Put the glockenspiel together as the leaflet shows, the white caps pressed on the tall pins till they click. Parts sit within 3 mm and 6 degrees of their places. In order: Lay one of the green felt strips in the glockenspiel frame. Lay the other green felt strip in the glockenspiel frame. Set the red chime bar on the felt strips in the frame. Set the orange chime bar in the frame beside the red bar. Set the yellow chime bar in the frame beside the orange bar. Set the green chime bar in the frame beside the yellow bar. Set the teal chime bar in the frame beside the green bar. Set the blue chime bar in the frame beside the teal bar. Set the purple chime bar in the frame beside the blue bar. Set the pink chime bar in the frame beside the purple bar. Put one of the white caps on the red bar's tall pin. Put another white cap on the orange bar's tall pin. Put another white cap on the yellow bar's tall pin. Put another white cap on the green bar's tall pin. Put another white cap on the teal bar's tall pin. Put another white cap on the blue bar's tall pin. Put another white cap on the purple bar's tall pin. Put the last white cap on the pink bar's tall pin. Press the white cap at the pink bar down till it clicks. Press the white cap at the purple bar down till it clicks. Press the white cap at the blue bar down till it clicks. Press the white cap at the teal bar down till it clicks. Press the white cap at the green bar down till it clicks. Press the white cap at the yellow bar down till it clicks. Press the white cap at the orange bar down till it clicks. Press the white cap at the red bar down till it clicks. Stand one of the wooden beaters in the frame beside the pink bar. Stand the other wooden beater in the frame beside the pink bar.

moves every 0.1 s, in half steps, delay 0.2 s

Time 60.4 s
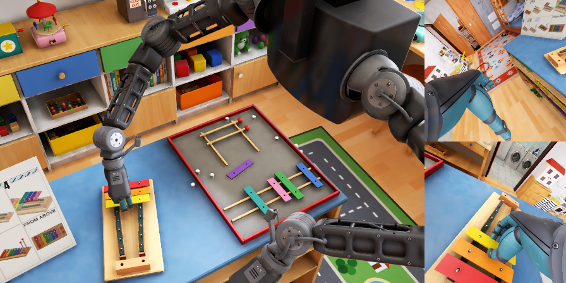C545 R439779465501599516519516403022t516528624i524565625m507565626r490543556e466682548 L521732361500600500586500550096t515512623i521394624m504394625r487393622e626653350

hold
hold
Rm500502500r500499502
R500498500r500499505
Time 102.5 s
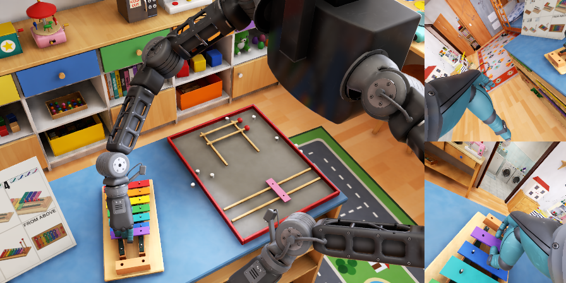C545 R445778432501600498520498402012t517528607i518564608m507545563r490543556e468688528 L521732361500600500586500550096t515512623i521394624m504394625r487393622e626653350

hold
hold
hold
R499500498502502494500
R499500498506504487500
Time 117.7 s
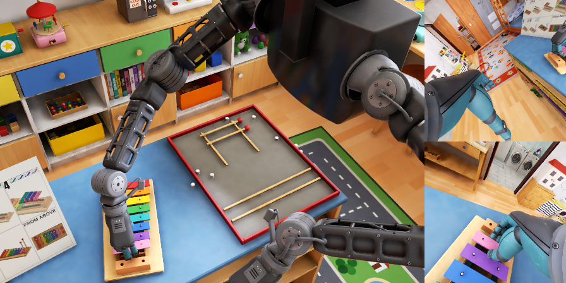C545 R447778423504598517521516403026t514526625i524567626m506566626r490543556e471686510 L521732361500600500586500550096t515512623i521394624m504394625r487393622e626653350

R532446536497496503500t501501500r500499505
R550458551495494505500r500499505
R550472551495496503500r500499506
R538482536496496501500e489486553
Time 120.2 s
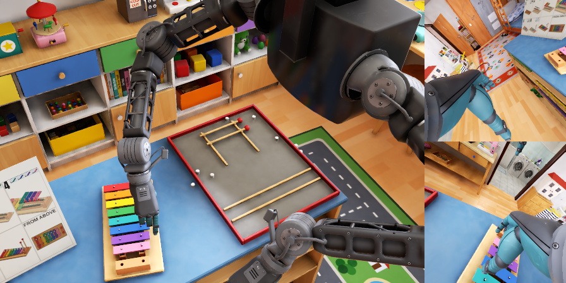C545 R466765442498599511526512404049t515503624i516590625m506544575r490540566e464680542 L521732361500600501587500550096t515512623i521394624m504394625r487393622e626653350

R583506583495494505500t500513500i500487500
R582506585495494505500t500511500i500488500e523492581
R582508585495494505500t500509500i500488500e526490578
R582508585495492505500t500508500i500489500
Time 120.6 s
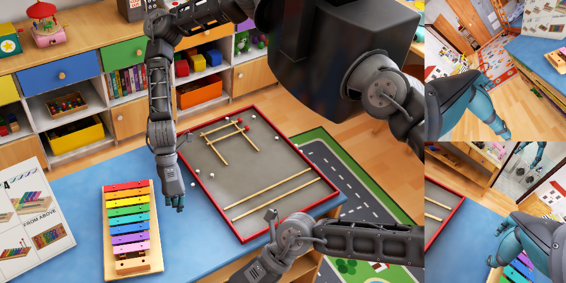C545 R480766458494600508529509405030t515516624i516578625m506544575r490540566e467680556 L521732361500600501586500550096t515512623i521394624m504394625r487393622e626653350

R582508585495492505500t500509500i499496500
R582508585495494505500t500503500i499496500
R582508585495494505500t500504500
R583508583495492505500t500502499i500495499m500500499
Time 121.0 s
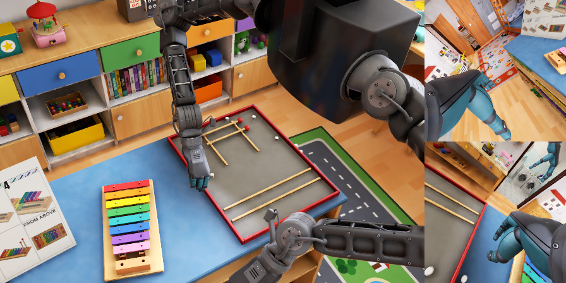C545 R497767475490599503534506406015t515526625i515568625m506544575r490540566e473678572 L521732361500600500586500550096t515512623i521394624m504394625r487393622e626653350

R582508585495492505500t500500499i500499500m500500499
R582508585495494505500t500501500m500499500
R582508585495494505500m500500501
R582508585495492505500
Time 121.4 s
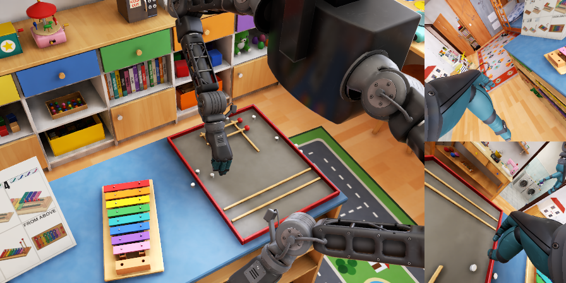C545 R516769494486599497538503408012t515527624i515565625m506543574r490540566e486673590 L521732361500600501586500550096t515512623i521394624m504394625r487393622e626653350

R582508585494492507500
R582508585494492507500
R582508585495494505500
R580508585495494505500
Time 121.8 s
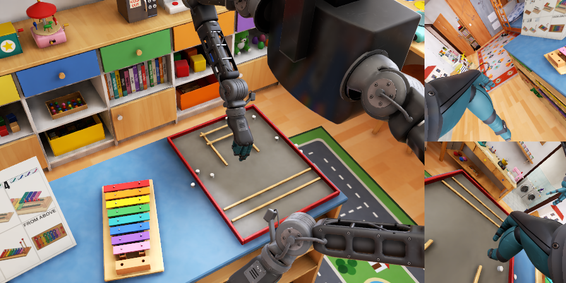C545 R531770510483598493542501409011t515528624i515566626m506543575r490540566e493669597 L521732361500600501586500550096t515512623i521394624m504394625r487393622e626653350

R582508585494492507500
R582508585494492507500e519488514
R581508583494492507500e516498509
R576512577493494504500
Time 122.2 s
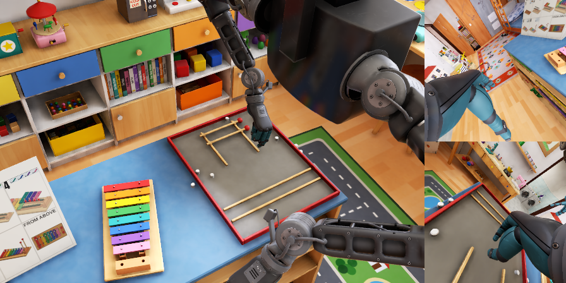C545 R550771529479597488547499412011t515528624i515566626m506543575r490540566e501663604 L521732361500600500586500550096t515512623i521394624m504394625r487393622e626653350

R571518572495494505500
R550530551497496503500
R526540526498498501500
R508530508
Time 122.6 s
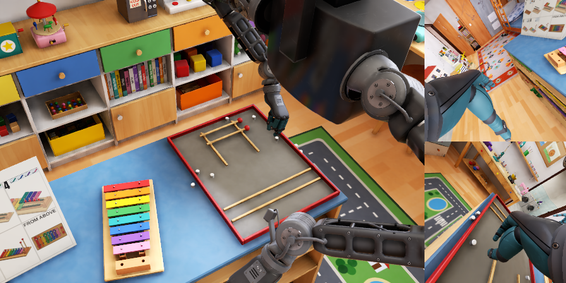C545 R563774543477596483550497413011t515528624i515566626m506543575r490540566e504665605 L521732361500600500586500550096t515512623i521394624m504394625r487393622e626653350

hold
hold
hold
R509510498
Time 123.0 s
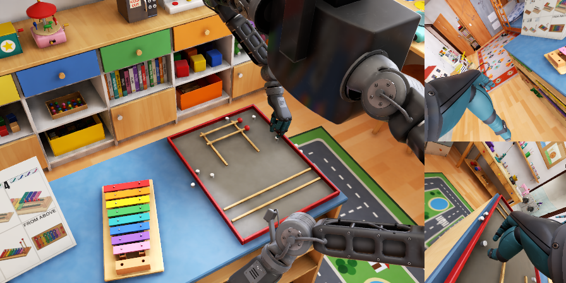C545 R565779545476596482550496414011t515528624i515566626m506543575r490540566e507669604 L521732361500600500586500550096t515512623i521394624m504394625r487393622e626653350

R517518499
R515524500
R504526501
R498524499
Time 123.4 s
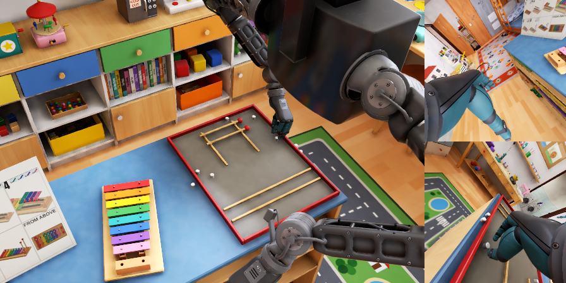C545 R567782545477596482550496414011t515528624i515566626m506543575r490540566e509672604 L521732361500600500586500550096t515512623i521394624m504394625r487393622e626653350

R498520499
hold
R500504500
hold
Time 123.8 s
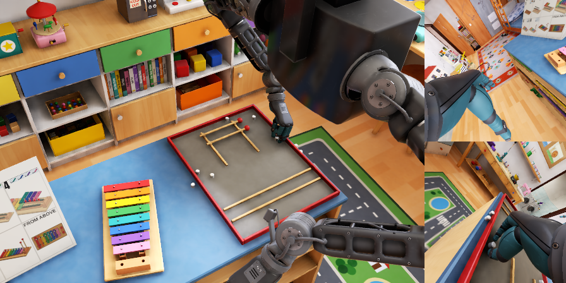C545 R567785545476596483550497414011t514529624i515566626m506543575r490540566e510674603 L521732361500600500586500550096t515512623i521394624m504394625r487393622e626653350

Rt501499500
Rt501504500i500495500
R498500499
R498498499i500494500
Rt501505500i501494500
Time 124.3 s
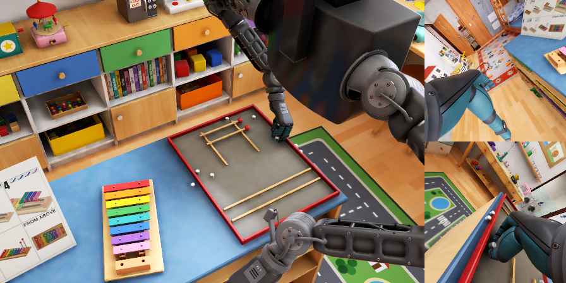C545 R567786545476596483550497414009t514529624i515564626m506543575r490540566e510674603 L521732361500600500586500550096t515512623i521394624m504394625r487393622e626653350

Rt501504500i501494500
Rt500499500i500497500
Rt501504499i501494498m500500499
Rt501509497i502490496m500500497r500500497
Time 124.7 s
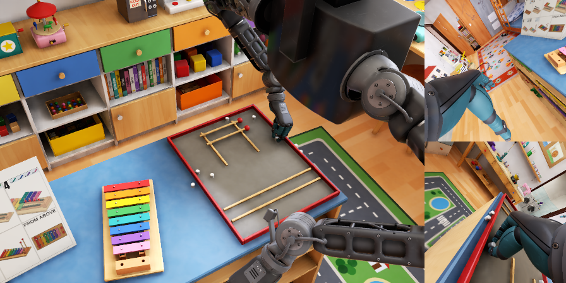C545 R567785545476596483550497414003t515533625i516559626m506544575r490540566e510674603 L521732361500600500586500550096t515512623i521394624m504394625r487393622e626653350

R500494500t501514495i502488495
R498468499m500500497r500500497
R489444495500502500500t502514496i502488496m500500497r500500497
R456446479500508500500m500500497
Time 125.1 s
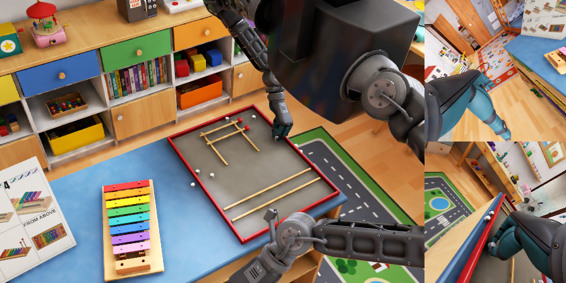C545 R567783544477596482550496414002t515534624i516557625m506544572r490540563e509672604 L521732361500600500586500550096t515512623i521394624m504394625r487393622e626653350

R424464460499516502500m500500497r500500497
R402482448499522502500
R397490446500524500500t501512496m500500497r500501497
R397494446500524500500
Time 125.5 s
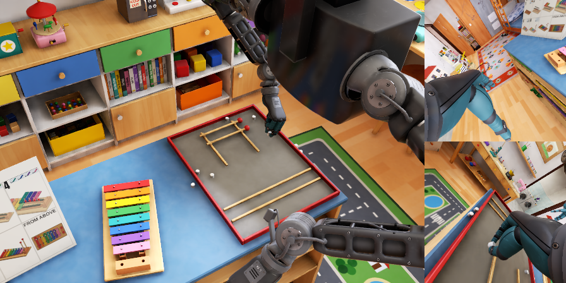C545 R556775539475596485543497410001t515535624i517558626m506544569r490540560e505666605 L521732361500600500586500550096t515512623i521394624m504394625r487393622e626653350

R397494446500524500500
R397494446498524501500i502486495m500500497r500501498
R394492448498524501500
R394494448500524500500
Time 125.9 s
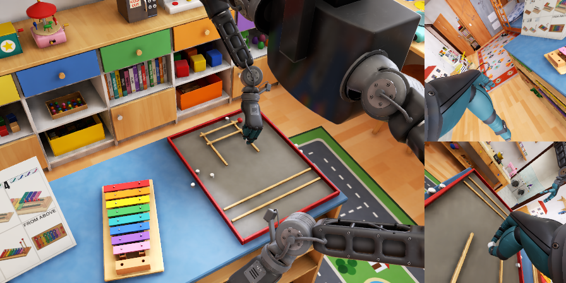C545 R532774527472596490525497403001t515535624i517558626m506544566r490542557e499662603 L521732361500600500586500550096t515512623i521394624m504394625r487393622e626653350

R397494446500524500500t502512496i501487495m500501498r500501499
R397494444500524500500
R397492446499524502500
R396492448499524502500
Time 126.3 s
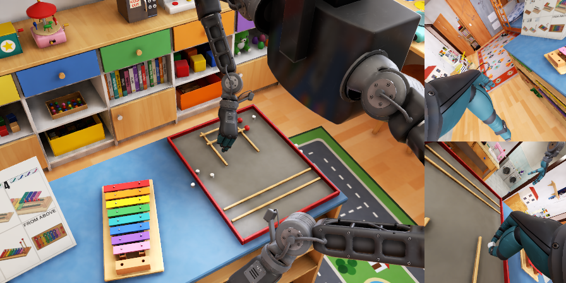C545 R513773518471596494511497401002t515534624i516557626m506545563r490543556e497662602 L521732361500600500586500550096t515512623i521394624m504394625r487393622e626653350

R396494448500524500500e479520480
R395494446500524500500
R395492446500522500500
R397494446500524500500
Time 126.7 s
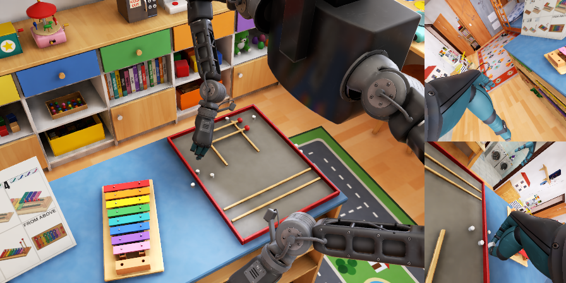C545 R492771507471596499494497400002t515534624i516557625m506545563r490543556e494665599 L521732361500600500586500550096t515512623i521394624m504394625r487393622e626653350

R396494448500524500500
R395492446499524502500
R397492446499524502500
R399494447500524500500
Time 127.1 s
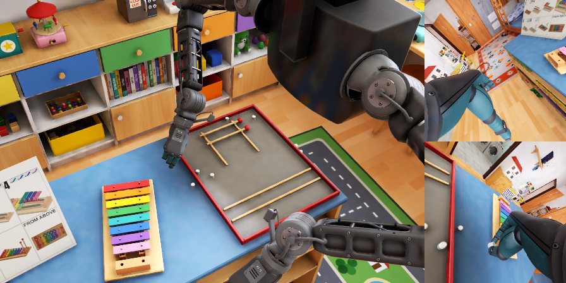C545 R467770495471596505475497403002t515534624i516557625m506545563r490543556e488673591 L521732361500600500586500550096t515512623i521394624m504394625r487393622e626653350

R404498450500522500500e470530452
R429514464500516500500
R458530480500510500500
R485526494
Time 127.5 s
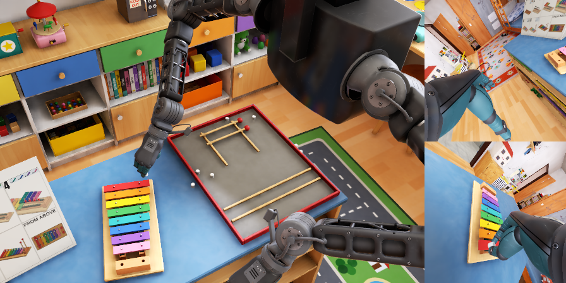C545 R448771485472596509461497408002t515534624i516557625m506545563r490543556e482680581 L521732361500600500586500550096t515512623i521394624m504394625r487393622e626653350

R496510499
hold
R500500500
R501502498499500502500
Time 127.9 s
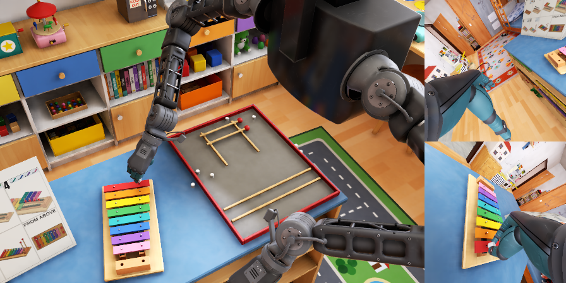C545 R446774484472596510459497409002t515534624i516557625m506545563r490543556e482683579 L521732361500600500586500550096t515512623i521394624m504394625r487393622e626653350

R501504498499500504500
R499508498499500504500
R499510498
R498508499
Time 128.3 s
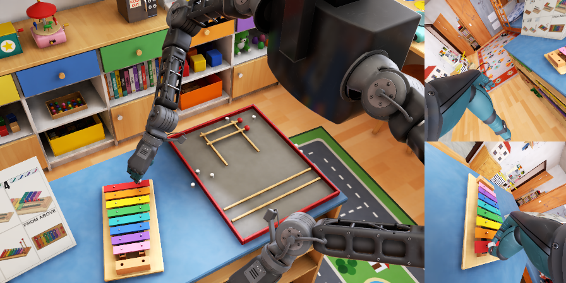C545 R446775484470595509459496409002t515534624i516557625m506545563r490543556e483684579 L521732361500600500586500550096t515512623i521394624m504394625r487393622e626653350

R499508502
R499510502
R500500500
R502498501
